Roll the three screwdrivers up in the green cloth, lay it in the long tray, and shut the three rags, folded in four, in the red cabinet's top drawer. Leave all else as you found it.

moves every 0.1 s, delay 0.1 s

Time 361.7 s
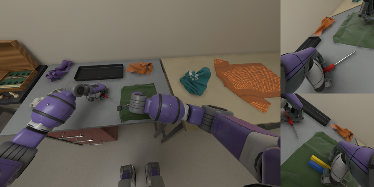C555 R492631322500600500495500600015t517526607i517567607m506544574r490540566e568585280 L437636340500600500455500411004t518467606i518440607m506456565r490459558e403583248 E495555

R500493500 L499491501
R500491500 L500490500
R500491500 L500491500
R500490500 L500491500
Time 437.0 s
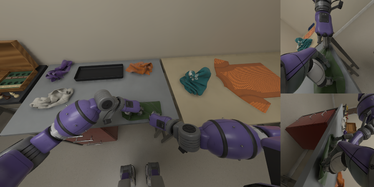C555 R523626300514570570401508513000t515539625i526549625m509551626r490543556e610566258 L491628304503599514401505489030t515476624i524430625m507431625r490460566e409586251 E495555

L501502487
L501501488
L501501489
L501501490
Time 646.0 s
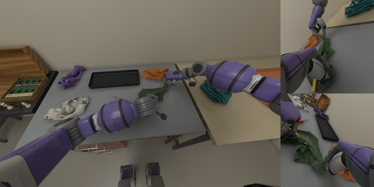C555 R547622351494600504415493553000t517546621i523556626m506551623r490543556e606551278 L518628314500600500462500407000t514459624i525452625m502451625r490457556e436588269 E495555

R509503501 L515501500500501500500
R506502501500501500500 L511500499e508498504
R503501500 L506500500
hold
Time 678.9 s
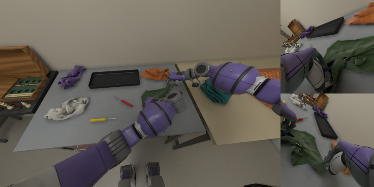C555 R551623351494600504417493555000t517546621i523556626m506551623r490543556e606552277 L517633315500600500583500444003t518467607i518442608m507455563r490458556e477593258 E495555

L494495493499504500500e494507491
L492496493500505500500e491508490
L491498492500505500500e489508489
L490499491500506500500e488508489
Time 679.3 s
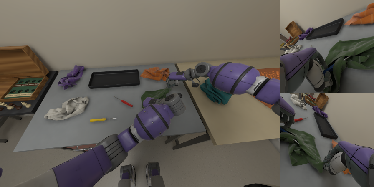C555 R551623351494600504417493555000t517546621i523557626m506551623r490543556e607551277 L514630312500600500579500439003t518467607i518442608m507455563r490458556e474595255 E495555

L490499490500506500500
L489499490500506500500
L489500490500506500500
L489500491500506500500
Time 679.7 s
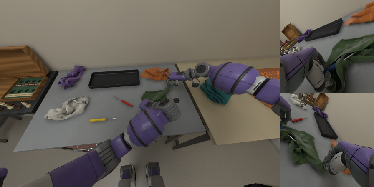C555 R551623351494600504417493555000t517546621i523557626m506551623r490543556e606552277 L509630308500600500574500432003t518467607i518442608m507455563r490458556e468598251 E495555

L489500492499505500500
L489500492499505500500
L489500493500505500500e482503497
L488500493500506501500
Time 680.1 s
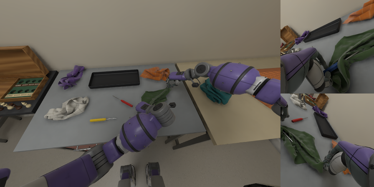C555 R551623351494600504417493555000t517546621i523556626m506551623r490543556e606552277 L505630305501600500568499426003t518467607i518442608m507455563r490458556e461601248 E495555

L488500493500506501500
L488501493500505500500
L490500495500504500500
L493500496500503500500
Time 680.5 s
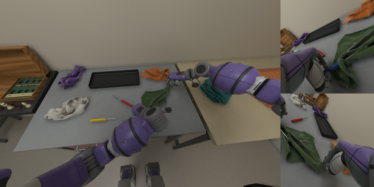C555 R551623351494600504417493555000t517546621i523556626m506551623r490543556e606552277 L500630302500600500562500421003t518467607i518442608m507455563r490458556e453602246 E495555

L497500498
hold
hold
hold
R501500501 L497500498500501500500
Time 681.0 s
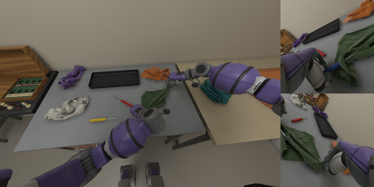C555 R551623351494600504417493555000t517546621i523556626m506551623r490543556e606552277 L499630301500600500560500420003t518467607i518442608m507455563r490458556e450602245 E495555

L494500496500502500500
R501500501 L492500494500503500500
R502500501 L491500493500503500500
R503500502 L490500493500503500500
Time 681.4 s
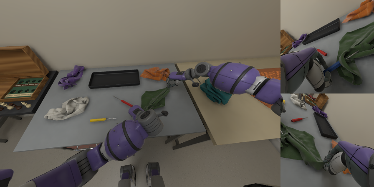C555 R551623352494600504417493555000t517546621i523557626m506551623r490543556e606552277 L496630300500600500558500418003t518467607i518442608m507455563r490458556e448602244 E495555

R503500502 L489500493500503500500
R503500502 L488500493499503500500
R503500501 L488500493499503500500
R502500501 L488500493500503500500e482498496
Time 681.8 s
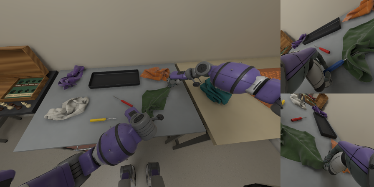C555 R553623353494600504417493555000t517546621i523556626m506551623r490543556e606552277 L491630297500600500554500416003t518467607i518442608m507455563r490458556e442603241 E495555

R503500501 L487500493500503500500
R502500502 L487501494500504500500
R503500502 L487501494500505500500
R503500501 L486500494500505500500
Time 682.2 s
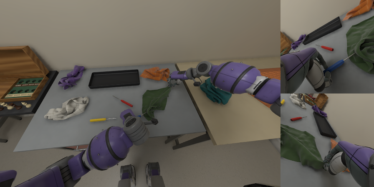C555 R554623353494600504417493555000t517546621i523557626m506551623r490543556e606552277 L486630294500600500549500413003t518467607i518442608m507455563r490458556e434602239 E495555

R504500501 L485500494500505500500
R503500501 L485501494500504500500
R503500502 L485501494500504500500
R503500501 L485501495500505500500
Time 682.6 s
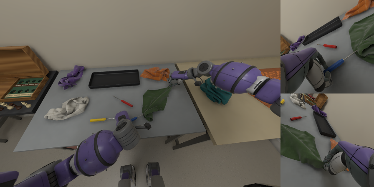C555 R555623354494600504417493555000t517546621i523557626m506551623r490543556e606552277 L480630291500600500543500410003t519467607i518442608m507455563r490458556e426600235 E495555

R502500500 L485501495500506500500
R502500500 L484501495500506500500
R502500500 L483501495500507500500e473487495
R502500500 L483501495500508500500
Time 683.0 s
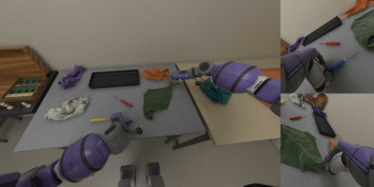C555 R556623354494600504417493555000t517546621i523556626m506551623r490543556e606552277 L473631289500600500535500406003t518467607i518442608m507455563r490458556e417596232 E495555

R502501500 L483501495500508500500
L483501495500507500500
R502500500 L483502496500507500500
L486502497500506500500
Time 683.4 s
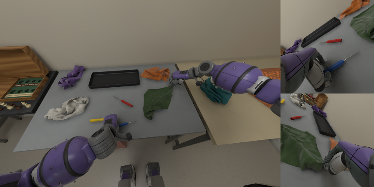C555 R557623354494600504417493555000t517546621i523556626m506551623r490543556e606552277 L466631287500600500524500403003t518467607i518442608m507455563r490458556e405590229 E495555

L489501498500504500500
L495500498500502500500
L499500499
hold
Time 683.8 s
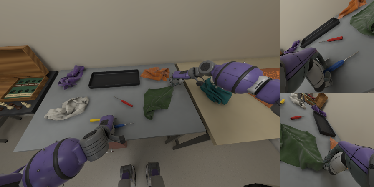C555 R557623354494600504417493555000t517546621i523556626m506551623r490543556e607552276 L462632286500600500519500402003t518467607i518442608m507455563r490458556e399585227 E495555

hold
L497502500500501500500
L495503500500503500500
L494504499500503500500
L494504499500503500500
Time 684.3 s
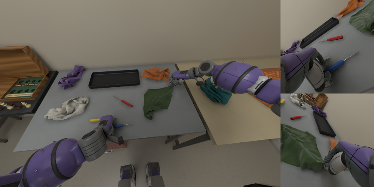C555 R557623354494600504417493555000t517546621i523556626m506551623r490543556e607552276 L461632286500600500516500401003t518467607i518442608m507455563r490458556e398584227 E495555

L494504500500503500500
L494503500500503500500
hold
L499501500500501499500
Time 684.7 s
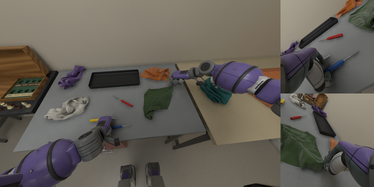C555 R557623354494600504417493555000t517546621i523556626m506551623r490543556e607552276 L458634286500600500512500401003t518467607i518442608m507455563r490458556e395581226 E495555

hold
hold
Lt499494497i501506497
Lt500498499i501502499
